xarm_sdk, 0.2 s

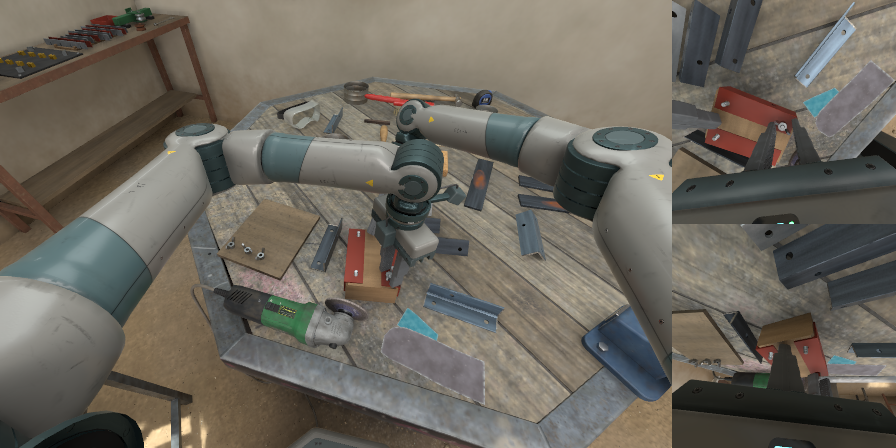R 608 20 77, -51 23 -83, -42 -91 0, 0. L 486 -28 84, 0 0 -100, -81 -59 0, 30. Base. Head 11 47. Camera 132 15 599, 67 14 -73, 20 -98 0
right.set_servo_cartesian([607.5, 20.2, 76.6, 179.8, 33.8, -24.7])
right.set_gripper_position(0)
left.set_servo_cartesian([486.4, -28.3, 84.0, -180.0, 0.2, -54.2])
left.set_gripper_position(200)
base.move(0.0, 0.0, 0.0)
head.move(11.4, 47.0)

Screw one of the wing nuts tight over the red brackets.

right.set_servo_cartesian([607.5, 20.1, 67.7, 179.6, 33.3, -24.8])
left.set_servo_cartesian([489.8, -26.1, 79.5, -180.0, 0.1, -54.3])
base.move(-0.1, 0.0, 0.0)
head.move(11.3, 47.1)
